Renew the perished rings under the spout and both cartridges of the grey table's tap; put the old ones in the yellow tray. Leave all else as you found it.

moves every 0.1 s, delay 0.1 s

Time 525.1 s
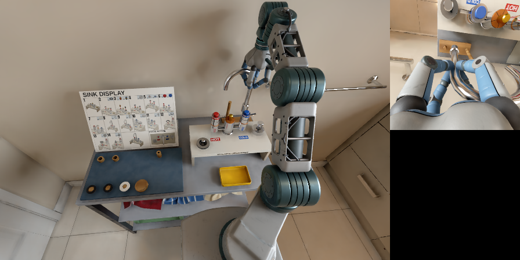C550 R564610410500600499418500557014t500484656i516500657m500517657r483500657e563564340 E495550

R521524516501508500500i462499469m498461469r540499469
R515523510i462499469m498461469r540499469
R509521506500502500500i462499469m498461469r540499469e507510503
R505518503t499525484i462499469m498461469r540499469e507508500
R503514502t499525484i462499469m498461469r540499469
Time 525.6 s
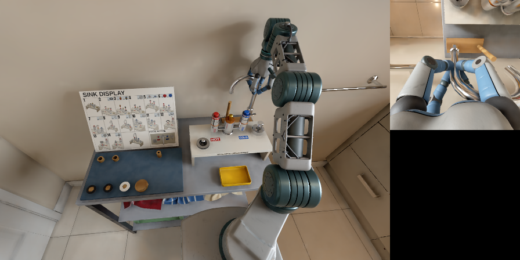C550 R573623416500600499424500565014t500484656i516500657m500517657r483500657e568571345 E495550

R501507500t499525484i462499469m498461469r540499469
Rt499525484i462499469m498461469r540499469
Rt499525484i462499469m498461469r540499469
Rt499525484i462499469m498461469r540499469
R500500500t499525484i462499469m498461469r540499469
R499502501501501500500t499525484i462499469m498461469r540499469
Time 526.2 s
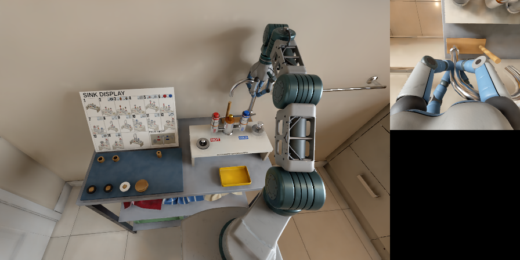C550 R574627416500600499424500565014t500484656i516500657m500517657r483500657e569572345 E495550

R499504501i462499469m498461469r540499469
R500505501i462499469m498461469r540499469e500499499
R500506500i462499469m498461469r540499469e499497500
R499505500t499525485i462499469m498461469r540499469e499498500
R499506500t499525485i462499469m498461469r540499469
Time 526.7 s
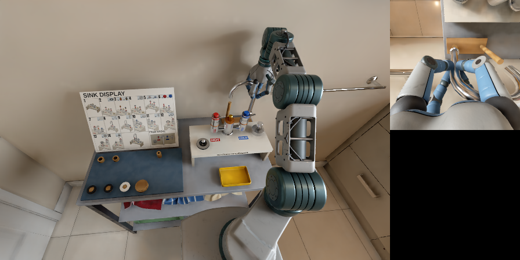C550 R574630416500600500424500565014t500484656i516500657m500517657r483500657e568572344 E495550

R501506500t499525485i462499469m498461469r540499469
R501506500t499525485i462499469m498461469r540499469
Rt499525485i462499469m498461469r540499469
Rt499525485i462499469m498461469r540499469
Rt499525485i462499469m498461469r540499469
